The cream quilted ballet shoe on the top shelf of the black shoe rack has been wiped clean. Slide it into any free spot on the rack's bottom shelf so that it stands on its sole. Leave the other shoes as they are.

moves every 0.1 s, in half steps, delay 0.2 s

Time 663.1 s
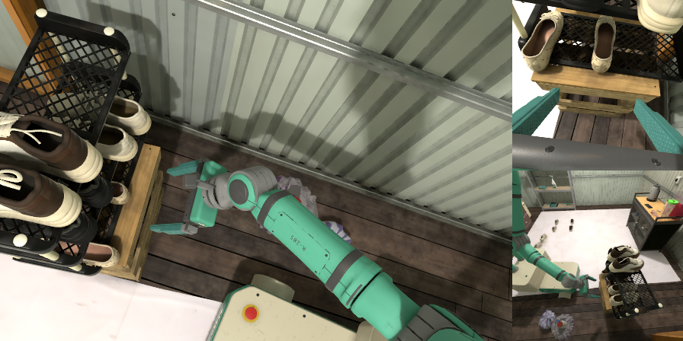C567 R487725312440579512519500598128e585627235

hold
hold
hold
hold
hold
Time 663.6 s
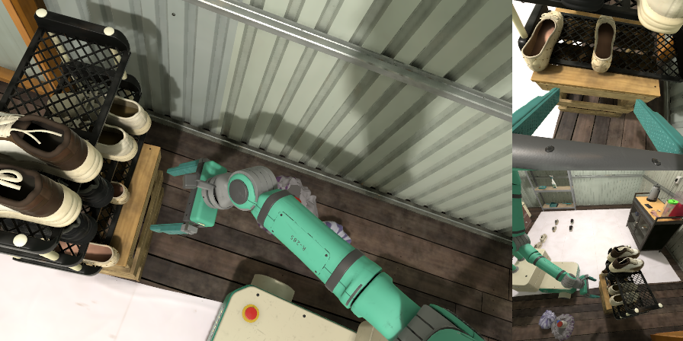C567 R487725312440579512519500598128e585627235

done
